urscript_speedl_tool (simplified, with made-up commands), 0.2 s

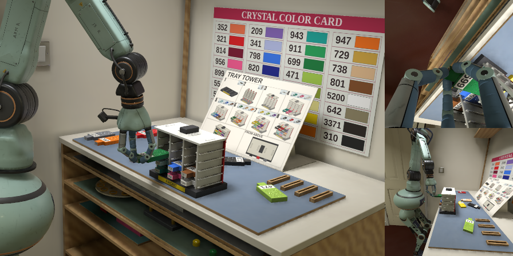R -132 430 1246, 8 99 7, 69 -11 71, 13, tips 0 -9 141, 17 6 145, -16 6 145. Base. Camera 527, 1 26 97, 100 -5 0

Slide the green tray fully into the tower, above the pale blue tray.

speedl(in_tool([0.000, 0.004, 0.001, -0.01, 0.01, 0.02]), a=5)
rq_move(255)
set_thumb([0.000, -0.005, 0.005])
set_index([0.000, 0.000, -0.005])
set_middle([0.000, 0.000, 0.000])
set_base([0.000, 0.000, 0.00])
